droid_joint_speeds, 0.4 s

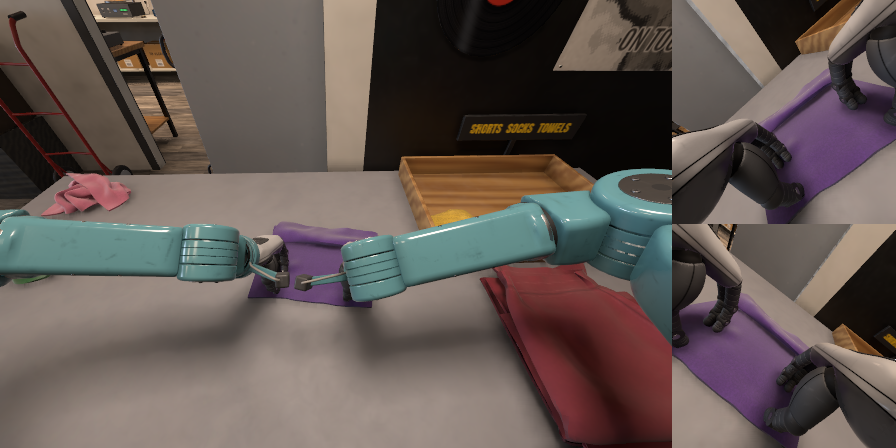R joints 99 20 -105 115 43 -84 111, 488 -24 837, 1 9 -100, 99 -11 0, 34, tips 15 21 124, 21 71 125, 4 71 125. L joints 99 42 -105 122 41 -67 90, 505 117 838, 0 -8 -100, -100 10 -1, 33, tips 15 -22 124, 21 -71 126, 4 -71 125. Torso joints 222. Base. Head 0 43. Camera 187 0 1281, 73 0 -68, 0 -100 0

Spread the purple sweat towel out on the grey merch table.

[0.00, 0.00, 0.00, 0.00, 0.00, 0.00, 0.00, 0.78, 0.000, 0.010, 0.002, 0.000, -0.011, 0.000, 0.001, -0.008, 0.002, -0.01, 0.00, 0.00, 0.00, -0.01, 0.00, 0.01, 0.81, 0.000, -0.008, 0.000, 0.000, 0.014, 0.000, 0.000, 0.009, -0.001, 0.000, 0.000, 0.000, 0.000, 0.00, 0.00]
